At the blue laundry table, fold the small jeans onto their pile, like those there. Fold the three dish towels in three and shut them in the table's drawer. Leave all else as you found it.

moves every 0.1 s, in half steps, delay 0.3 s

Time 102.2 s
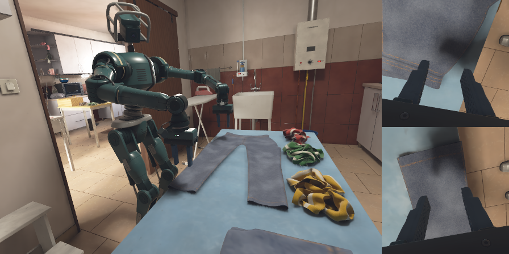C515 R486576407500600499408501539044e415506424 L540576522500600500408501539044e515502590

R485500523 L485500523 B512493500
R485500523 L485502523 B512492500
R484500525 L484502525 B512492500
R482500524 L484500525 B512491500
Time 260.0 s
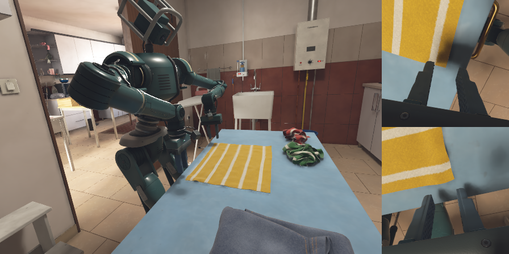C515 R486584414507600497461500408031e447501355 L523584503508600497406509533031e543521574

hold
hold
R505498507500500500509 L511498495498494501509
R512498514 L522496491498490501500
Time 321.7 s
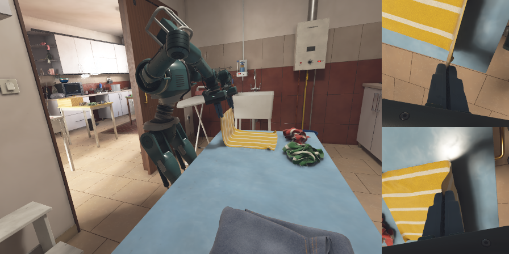C515 R532558496520598492410521539002e489473440 L557558556520598491410521538002e563511633

R490510502499500503500 L489512505501500502500
hold
R500500500
hold
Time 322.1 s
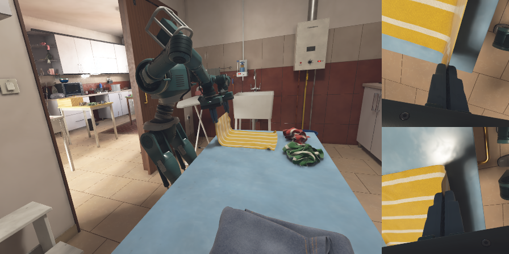C515 R527563498517598493410518539002e491476440 L552563558516598492409518538002e562514634

hold
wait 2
R506502498502500504500 L506502500502500504500
R513506495503500507500 L513504495503500507500e504492494
R522510491504500509500 L520508492506500508500
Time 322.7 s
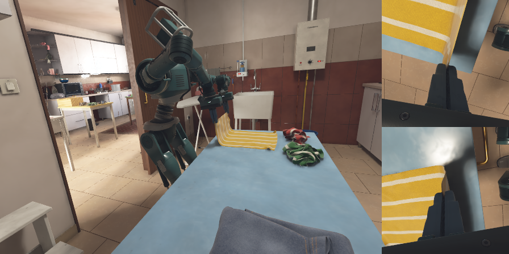C515 R527563498516598493410518539002e491476440 L552563558516598493409518538002e562514634

R528512489505500513500 L526512489507500512500
R531516487506500515500 L531516487507500517500
R535518486507500517500 L537518485507500517500
R535520486508500519500 L537520485508500519500
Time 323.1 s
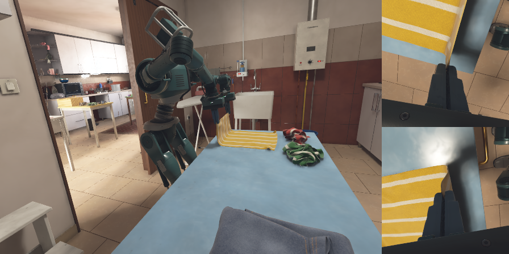C515 R530564497511599495409512539002e492478440 L556564557511599496409512539002e563513632

R535522486508500519500e523522514 L535520486508500519500
R534524488507500517500 L533522486509500516500
R534526488507500517500 L531524487509500516500
R531528487507500517500 L531528487506500515500
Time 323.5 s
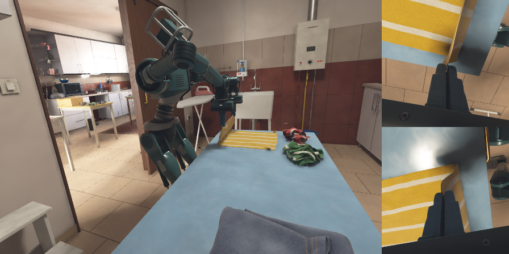C515 R538568493497600501408497540002e496483441 L563568553497600501408497539002e564515626

R531530487507500517500 L530530488506500515500
R530532488506500515500 L530530488506500515500
R530532488506500515500 L530532488506500515500
R530534488506500515500 L528532489506500515500
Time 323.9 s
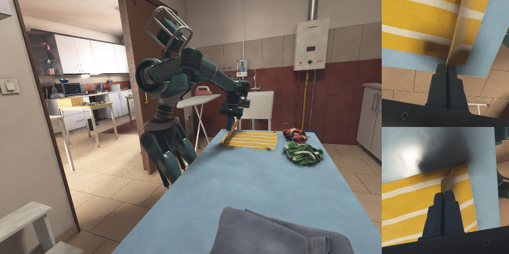C515 R545574491484598507410483539002e501490445 L570574550485599507409483539002e566517618

R528534489506500515500 L528534489506500515500
R528534489506500515500 L530534490506500515500
R528534489505500513500 L529532490507500512500
R526530489505500511500 L526528489506500508500
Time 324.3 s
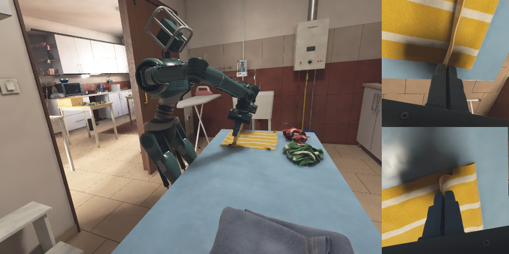C515 R551582488473595512412470538002e507499451 L577581548473595512412470538002e566520609

R522526491504500509500 L522524491503500507500
R517520493502500506500 L517518493502500506500
R511514495502500504500 L511514495502500504500
hold
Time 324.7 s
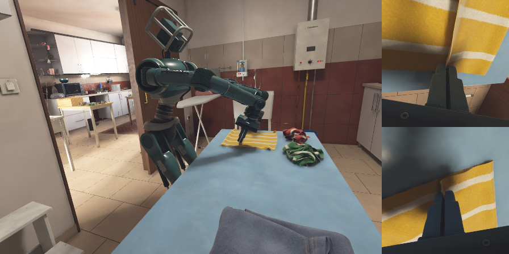C515 R557588485463592516416460536002e512508459 L582588545464592516416460536002e565523598

R502502499 L503502501
hold
hold
hold
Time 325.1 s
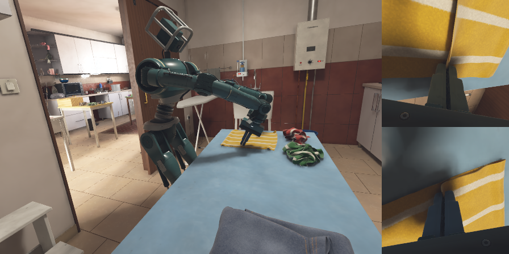C515 R559591485461590517417457536002e513510462 L584591544461591517417458536002e564523594

R499498498499500498534 L501498497499500498534
R501496497496500495500 L501496497498500496500
R503496497494500492500 L503496497496498491500
R506496498495498487500 L507496497495498487500
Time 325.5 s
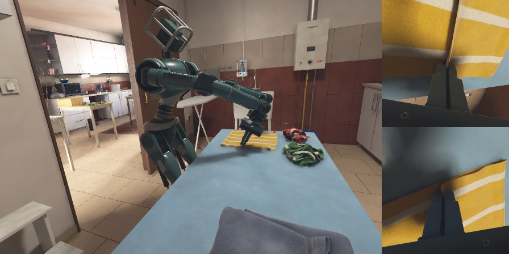C515 R559591485462591517416458536004e513510462 L584591544462591517416458536006e564523595

R507498497493498483500 L508498494494500485500
R509500496492500481500 L510500494493500483500
R511500495492500481500 L511502495492500481500e505490524
R515502494492500481500 L514504497492500481500
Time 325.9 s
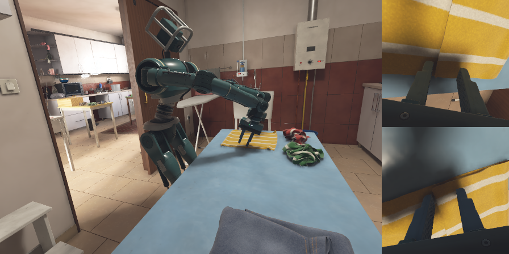C515 R560590484470595512413468537036e511506458 L586590544470595513413467537036e565523599

R517502493492500481500 L517502493492500481500
R519502492492500481500 L519502492492500481500
R520502492492500481500 L519502492492500481500
R522500491492500481500e498482496 L520502492492500481500
